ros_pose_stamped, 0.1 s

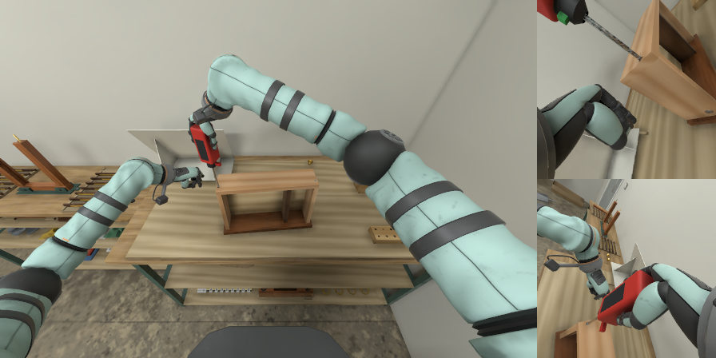R 503 169 416, -3 9 -100, 63 78 5, 33, tips 0 16 103, 20 60 105, 5 64 106. L 551 246 220, 29 -9 -95, -62 74 -26, 0, tips 18 -37 68, 15 -40 105, 5 -37 63. Base. Head 0 42. Camera 81 1 684, 73 0 -68, 0 -100 0
right_pose: {position: {x: 0.5026, y: 0.1693, z: 0.4158}, orientation: {x: -0.333, y: -0.942, z: -0.036, w: 0.030}}
right_gripper: {position: 0.0332}
right_thumb: {thumb_x: 0.0001, thumb_y: 0.0163, thumb_z: 0.1027}
right_index: {index_x: 0.0204, index_y: 0.0599, index_z: 0.1047}
right_middle: {middle_x: 0.0052, middle_y: 0.0645, middle_z: 0.1057}
left_pose: {position: {x: 0.5508, y: 0.2459, z: 0.2198}, orientation: {x: -0.348, y: 0.925, z: -0.095, w: 0.122}}
left_gripper: {position: 0.0000}
left_thumb: {thumb_x: 0.0180, thumb_y: -0.0373, thumb_z: 0.0675}
left_index: {index_x: 0.0148, index_y: -0.0402, index_z: 0.1047}
left_middle: {middle_x: 0.0049, middle_y: -0.0369, middle_z: 0.0626}
base: {forward: 0.0000, left: 0.0000, turn_left: 0.000}
head: {pan: -0.001, tilt: 0.732}

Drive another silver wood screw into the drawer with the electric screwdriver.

right_pose: {position: {x: 0.5052, y: 0.1691, z: 0.4059}, orientation: {x: -0.339, y: -0.940, z: -0.033, w: 0.029}}
right_gripper: {position: 0.0184}
right_thumb: {thumb_x: 0.0164, thumb_y: 0.0627, thumb_z: 0.0800}
right_index: {index_x: 0.0168, index_y: 0.0327, index_z: 0.0928}
right_middle: {middle_x: 0.0039, middle_y: 0.0424, middle_z: 0.0979}
left_pose: {position: {x: 0.5523, y: 0.2460, z: 0.2191}, orientation: {x: -0.348, y: 0.925, z: -0.095, w: 0.121}}
left_thumb: {thumb_x: 0.0183, thumb_y: -0.0373, thumb_z: 0.0672}
left_index: {index_x: 0.0148, index_y: -0.0400, index_z: 0.1048}
left_middle: {middle_x: 0.0047, middle_y: -0.0366, middle_z: 0.0628}
base: {forward: -0.0001, left: 0.0001, turn_left: 0.000}
